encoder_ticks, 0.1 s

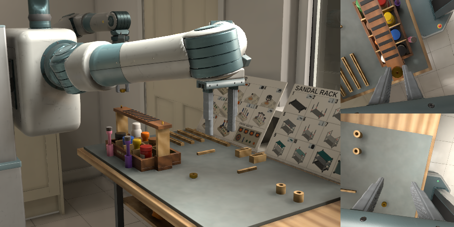R joints 117 74 -107 131 -79 92 -34, 426 -384 224, 0 0 -100, -100 0 0, 65. L joints 107 53 -89 136 -73 92 160, 417 228 255, 0 -1 -100, -97 24 -1, 26. Torso joints 680. Base. Camera -323 -1366 541, 50 84 -22, 86 -52 -1
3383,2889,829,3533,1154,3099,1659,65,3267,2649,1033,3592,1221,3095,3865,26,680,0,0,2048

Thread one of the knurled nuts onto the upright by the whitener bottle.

3382,2888,829,3532,1153,3099,1658,65,3265,2702,1024,3573,1207,3114,3835,18,680,0,0,2048
